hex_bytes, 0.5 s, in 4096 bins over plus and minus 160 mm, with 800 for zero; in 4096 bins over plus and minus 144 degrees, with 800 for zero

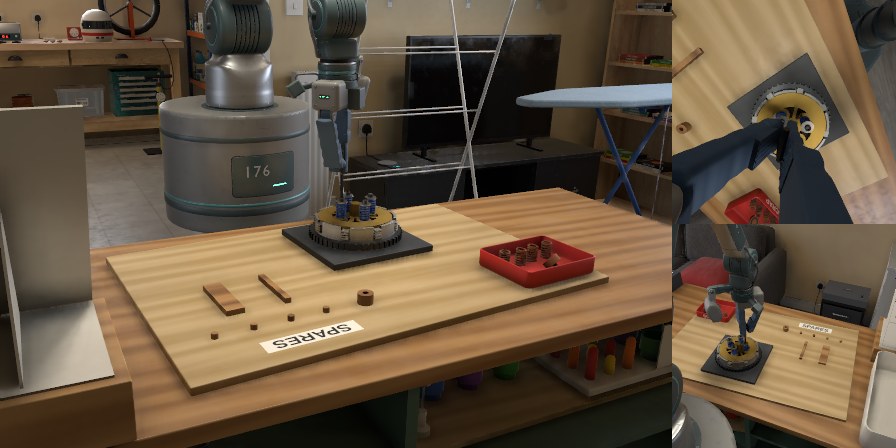R 6 271 1129, 2 100 -1, 34 0 94, 4. Base. Camera 431, 0 32 95, 100 -1 0

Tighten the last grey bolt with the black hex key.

7D184B7F680D800AABFFF800800800
